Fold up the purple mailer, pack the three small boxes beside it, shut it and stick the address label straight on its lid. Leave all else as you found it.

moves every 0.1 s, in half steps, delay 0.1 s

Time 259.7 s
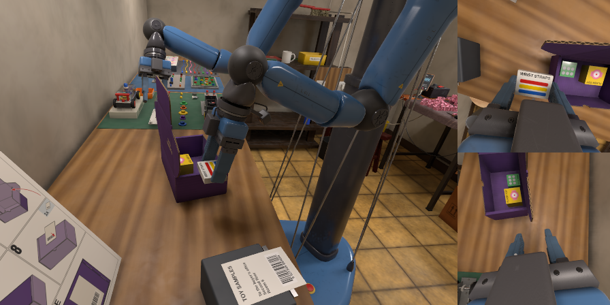C530 R445570451508584446409484462045e517543494 L495580379476597490466501594069e584547402

L479494606502496499497
L481514597501496502497
L484546580501496502497
L490576552
L496594520
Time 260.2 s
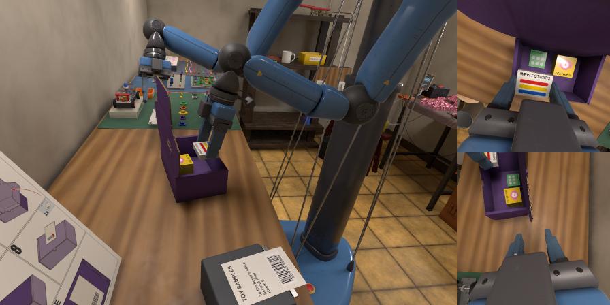C530 R445570451508584446409484462045e517543494 L490586405476597490462500592069e582547408

L501592502
L501576497
L501552497
L502532499500500500511
L503518501
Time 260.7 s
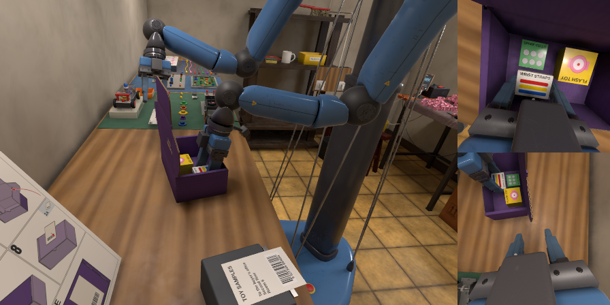C530 R445570451508584446409484462045e517543494 L490606406476597490462500593069e584548408

L500506500
hold
hold
hold
L500454500
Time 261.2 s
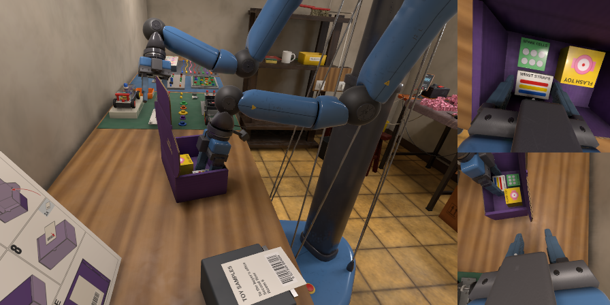C530 R445570451508584446409484462045e517543494 L490608406476597490462500593080e584547408

L500410500
L501394497
L503400492500500500496
L503422479501510502500
L504448467500522504500
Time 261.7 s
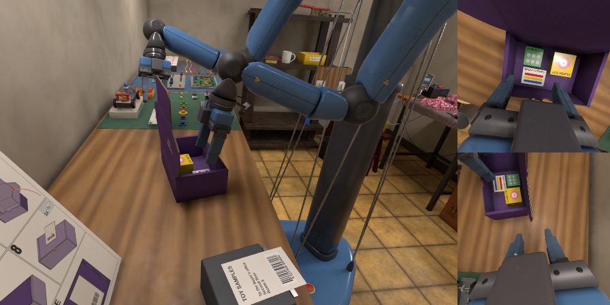C530 R445570451508584446409484462045e517543494 L490584403475596491465499594075e582547407

L506468459500530504497
L506482454499532507500
L506490450500534509497
L508494449500536509500
L508494449499534507497
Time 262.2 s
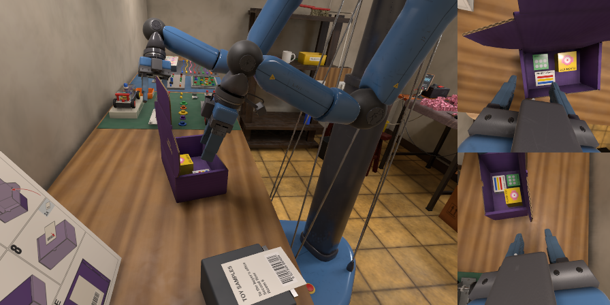C530 R445570451508584446409484462045e517543494 L492579391467594501495498600069e586548403

L507494447499534507500
L507494447502534508497
L508494449502534508500
L508494449499536507497
L508494449499536507500
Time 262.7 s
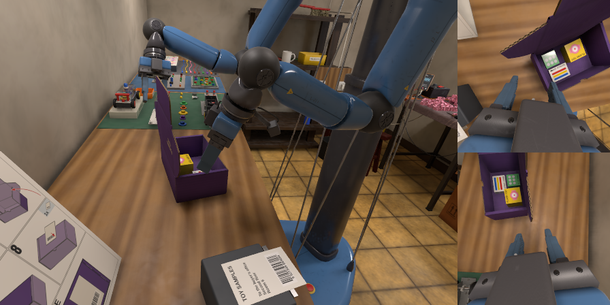C530 R445570451508584446409484462045e517543494 L494577376462592513528498596060e587548398

L506492450499534507497
L504492453499534507500
L496492462500534509497
L490492471500534509500
L484490481499536507497
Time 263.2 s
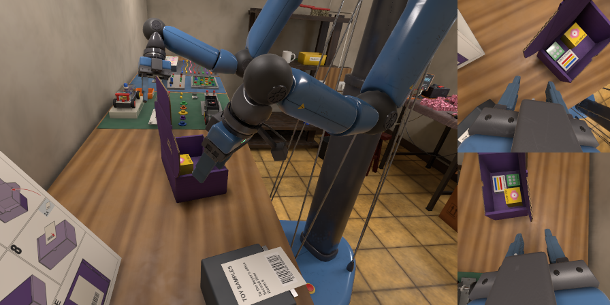C530 R445570451508584446409484462045e517543494 L494575365461589526558502581054e582545390

L482490487499536507500
L480490487501534506497
L477488489502534508500
L475488490500534509496
L477488489499534507500
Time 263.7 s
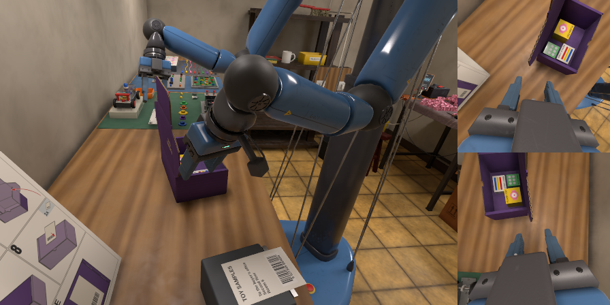C530 R445570451508584446409484462045e517543494 L488572362466586539582506558044e573540382

L477488489499534507500
L479488488499532507500
L487492493500520504500
hold
hold
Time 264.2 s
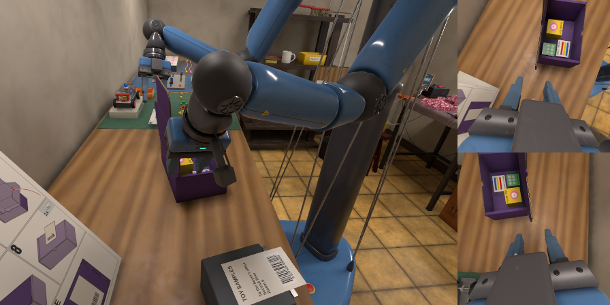C530 R445570451508584446409484462045e517543494 L483570359472584546592510538044e566534377

hold
hold
R504500489504498489500 L496500511504502494500
R509500478506494481500 L491502522505504488500
R513500471508494480500 L487502529504506487500
